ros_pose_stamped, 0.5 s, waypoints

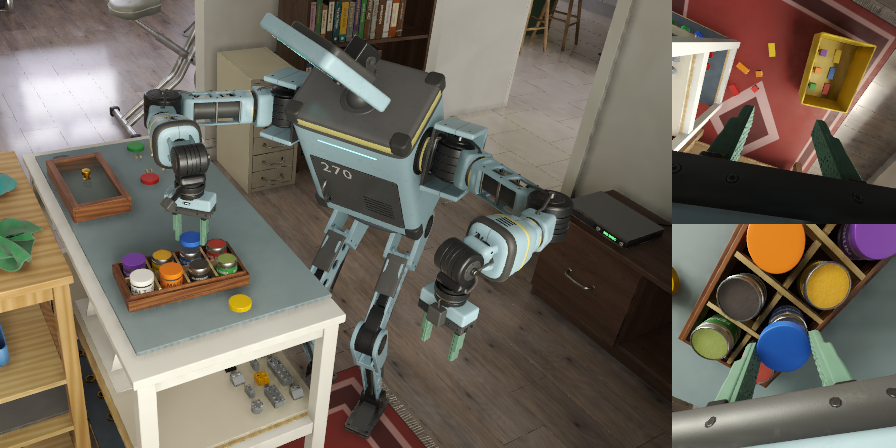R 530 -215 107, 0 0 -100, 31 -95 0, 52. L 549 435 117, 0 0 -100, 32 95 -1, 62. Base. Camera 1647 701 1072, -76 -37 -53, -48 87 9
right_pose: {position: {x: 0.5300, y: -0.2150, z: 0.1067}, orientation: {x: -0.988, y: -0.157, z: -0.002, w: 0.001}}
right_gripper: {position: 0.0519}
left_pose: {position: {x: 0.5493, y: 0.4345, z: 0.1169}, orientation: {x: -0.161, y: -0.987, z: 0.003, w: 0.002}}
left_gripper: {position: 0.0623}
base: {forward: 0.0000, left: 0.0000, turn_left: 0.000}

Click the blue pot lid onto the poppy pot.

right_pose: {position: {x: 0.5289, y: -0.2196, z: 0.0903}, orientation: {x: -0.988, y: -0.157, z: -0.002, w: 0.001}}
right_gripper: {position: 0.0419}
left_pose: {position: {x: 0.5493, y: 0.4346, z: 0.1169}, orientation: {x: -0.161, y: -0.987, z: 0.003, w: 0.002}}
